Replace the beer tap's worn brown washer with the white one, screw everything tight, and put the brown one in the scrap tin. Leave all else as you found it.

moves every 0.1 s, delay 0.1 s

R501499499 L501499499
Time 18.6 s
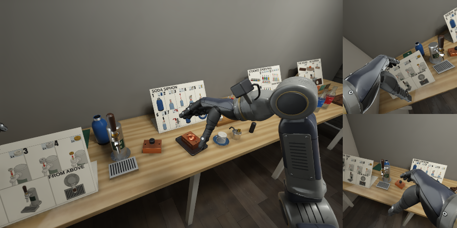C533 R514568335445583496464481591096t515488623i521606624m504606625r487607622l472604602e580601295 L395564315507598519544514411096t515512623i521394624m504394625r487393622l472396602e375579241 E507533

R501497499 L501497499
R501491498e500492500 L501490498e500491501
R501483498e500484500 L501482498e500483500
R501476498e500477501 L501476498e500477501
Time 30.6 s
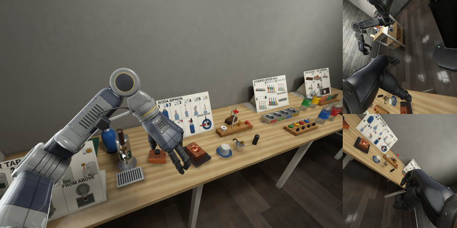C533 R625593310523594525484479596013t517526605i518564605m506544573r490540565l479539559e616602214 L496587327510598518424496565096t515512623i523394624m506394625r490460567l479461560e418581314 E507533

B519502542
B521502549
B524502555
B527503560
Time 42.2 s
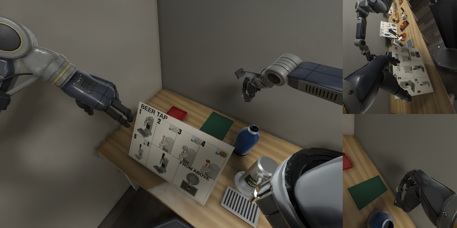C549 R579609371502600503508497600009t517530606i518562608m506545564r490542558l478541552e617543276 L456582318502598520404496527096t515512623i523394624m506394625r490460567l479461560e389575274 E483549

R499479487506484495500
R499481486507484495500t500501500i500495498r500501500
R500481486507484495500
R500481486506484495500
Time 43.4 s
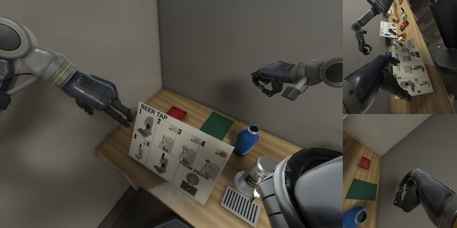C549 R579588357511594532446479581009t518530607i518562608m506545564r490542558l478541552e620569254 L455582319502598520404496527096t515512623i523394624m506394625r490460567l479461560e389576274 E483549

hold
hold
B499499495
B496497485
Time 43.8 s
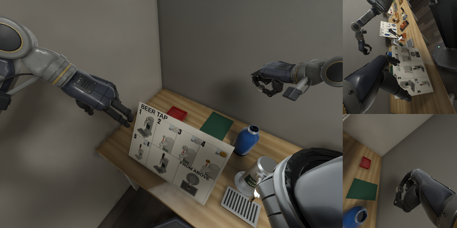C549 R579588357511594532446479581009t518530607i518562608m506545564r490542558l478541552e620569254 L456582318502598520404496527096t515512623i523394624m506394625r490460567l479461560e389576274 E483549

B492495474
B489493465
R502499497501500500500 B487492456
B484490447
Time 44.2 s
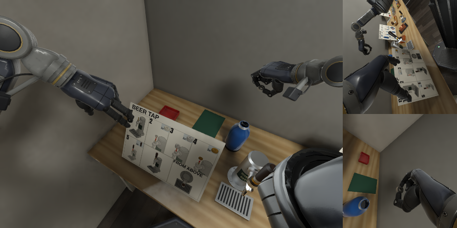C549 R579588357511594531446479582009t518530607i518562608m506545564r490542558l478541552e621569253 L456582318502598520404496527096t515512623i523394624m506394625r490460567l479461560e390576273 E483549

B482489439
B480488433
B479487428
B477486425
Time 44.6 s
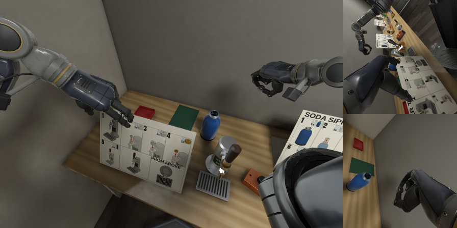C549 R579588357511594532446479581009t518530607i518562608m506545564r490542558l478541552e620569253 L456582318502598520404496527096t515512623i523394624m506394625r490460567l479461560e389576273 E483549

B476486422
B476486421
B477487421
B477487424
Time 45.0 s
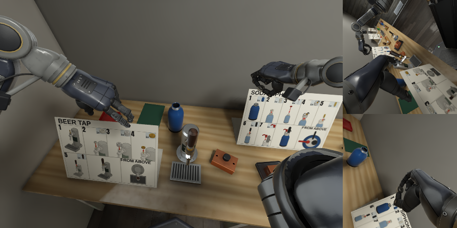C549 R579588357511594532446479581009t518530607i518562608m506545564r490542558l478541552e622569249 L455582318502598520404496527096t515512623i523394624m506394625r490460567l479461560e391576276 E483549

B478487427
B479487432
B481489437
B484490445
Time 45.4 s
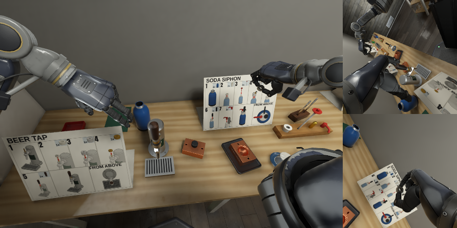C549 R579588357511594532446479581009t518530607i518562608m506545564r490542558l478541552e621569250 L455582318502598520404496527096t515512623i523394624m506394625r490460567l479461560e391576276 E483549

B486491453
B489493462
B492495471
B495497482
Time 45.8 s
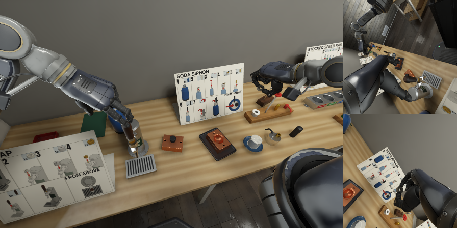C549 R579588358511594532446478581009t518530607i518562608m506545564r490542558l478541552e620569254 L455582319502598520404496527096t515512623i523394624m506394625r490460567l479461560e388576274 E483549

B498498492
R499499499
hold
hold
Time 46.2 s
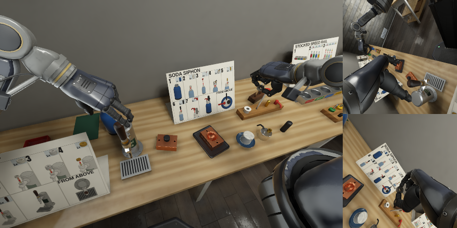C549 R579588358511594532446479581009t518530607i518562608m506545564r490542558l478541552e620569254 L455582319502598520404496527096t515512623i523394624m506394625r490460567l479461560e389576274 E483549

hold
hold
L500502501498505501500t500493501i500511501m500508500e501493503
L499504506495511501500t500488501i500515501m500512500e503483508
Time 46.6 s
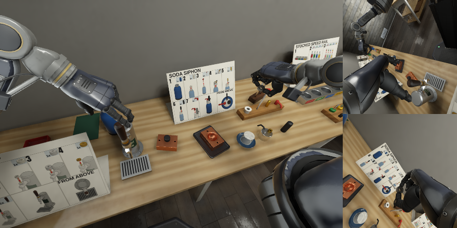C549 R579588358511594532446479581009t518530607i518562608m506545564r490542558l478541552e620569254 L456582318502598520404496527096t515512623i523394624m506394625r490460567l479461560e389576274 E483549

L499505509494514502500t500488501i501513500m500512500e506481511
L499506509493515502500t500488500i501511500m500512500e510481514
L499507508493515502500t500487500i500512500m500512500e511479514
L499507506493515502500t500487500i500512500m500512500e513479515
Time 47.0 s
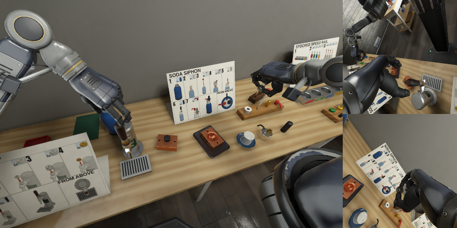C549 R579588358511594532446479581009t518530607i518562608m506545564r490542558l478541552e620569254 L456585322502599511411497545073t515498624i524412625m506408625r490460567l479461560e392568278 E483549

L499507505494514502500t500488500i500505500m500512500e514483514
Re500498501 L499510505495512502500t500496500i500505500m500505500e514486512
L499515505497507502500t500497500i500503500m500505500e508491506
L499520503t500501500i500501500m500501500e502495502
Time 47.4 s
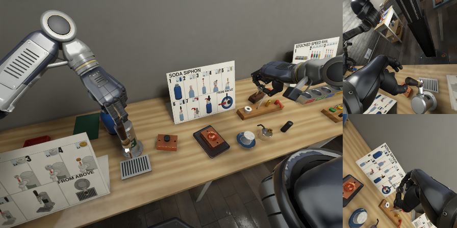C549 R579588357511594532446479581009t518530607i518562608m506545564r490542558l478541552e620569254 L455589325500600500423500564046t515484624i524423625m506422625r490460567l479461560e398560284 E483549

L499522501t501489499i499505500m500506499r500499498l500500499e498502498
L499522499t500498500i500501500m500501500r500500499l500499500
L499521498t500490499i500505499m500505499r500500499l500500499
L499517499t499502500i500499500m501499500r500500501l500500501
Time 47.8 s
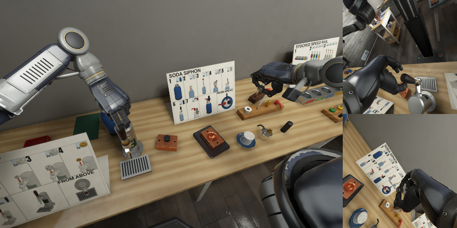C549 R579588357511594532446479581009t518530607i518562608m506545564r490542558l478541552e620569254 L455599326500600500424500565038t516479624i523427625m506426625r490460566l479461559e397562284 E483549

L499510499
hold
hold
L500499498500499499500
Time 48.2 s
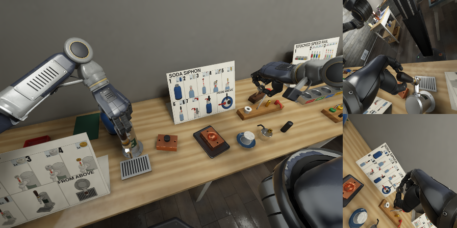C549 R579588357511594532446479581009t518530607i518562608m506545564r490542558l478541552e620569254 L455603326500600500424500565039t515480624i523426625m507426625r490460567l479461560e397564283 E483549

hold
L499500499500499500500
hold
L499499498501499500500
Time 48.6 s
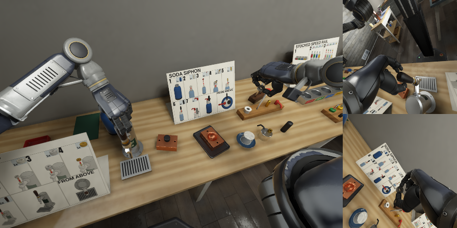C549 R579588357511594532446479581009t518530607i518562608m506545564r490542558l478541552e620569254 L455603326500600500423500564039t515480624i523426625m507426625r490460567l479461560e397564283 E483549

hold
hold
hold
L500500499
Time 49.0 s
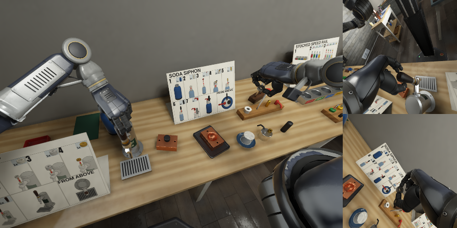C549 R579588357511594532446479581009t518530607i518562608m506545564r490542558l478541552e620569254 L455603326500600501422500563039t515480624i523426625m507426625r490460567l479461560e396564283 E483549

hold
L499501499
hold
hold
hold
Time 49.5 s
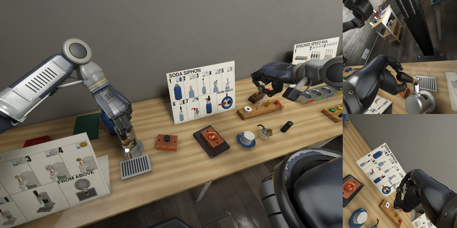C549 R579588357511594532446479581009t518530607i518562608m506545564r490542558l478541552e620569254 L455603326500600501422500563039t515480624i523426625m507426625r490460567l479461560e396565283 E483549

Lt500492500i500508500m500508500
L499499499499500500500t500489500i500511500m500511500
Lt500497500i500502500m499501500r500500499
L499499498500499500500t501488497i500504498m499503498r500500498l500500498
Lt503475492i499510496m499509496r500500497
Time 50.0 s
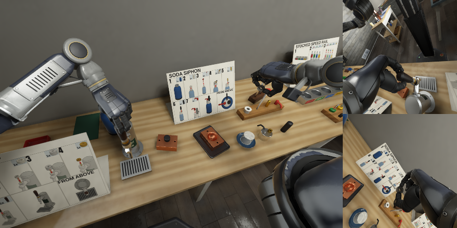C549 R579588357511594532446479581009t518530607i518562608m506545564r490542558l478541552e620569254 L455603326500600500422500563028t515475624i523432626m506431625r490460566l479461560e396565283 E483549

Lt504467487i498516495m500515494r500500497l501500497
L500499498500499500500t503476492i498511497m500510497r500500497
Lt502478493m500510497r500500497l501499497
Li499511497r500500497
